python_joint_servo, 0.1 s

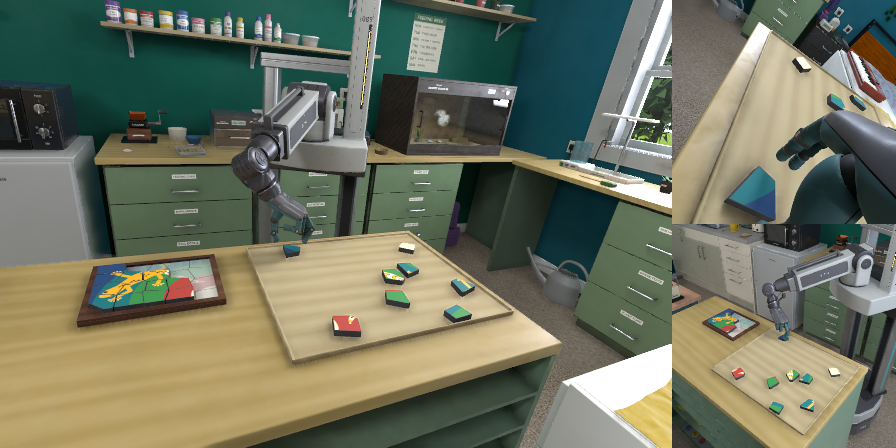R joints 11 75 14 34 -90 -114, 486 17 58, 0 -1 -100, -16 99 -1, 60, tips 15 10 122, 24 85 123, 6 86 123, -8 32 78, -18 32 70. Torso joints 703. Base. Camera 1405 137 490, -92 0 -38, -4 100 9
arm.servo_j([0.187, 1.316, 0.014, 0.592, -1.568, -1.991])
arm.gripper.move(0.060)
arm.move_thumb(0.015, 0.010, 0.122)
arm.move_index(0.024, 0.085, 0.123)
arm.move_middle(0.006, 0.086, 0.123)
arm.move_ring(-0.008, 0.032, 0.078)
arm.move_little(-0.018, 0.032, 0.070)
torso.move(0.703)
base.move(0.000, 0.000, 0.000)

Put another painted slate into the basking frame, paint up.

arm.servo_j([0.178, 1.295, 0.015, 0.596, -1.558, -2.021])
arm.gripper.move(0.061)
arm.move_little(-0.018, 0.033, 0.070)
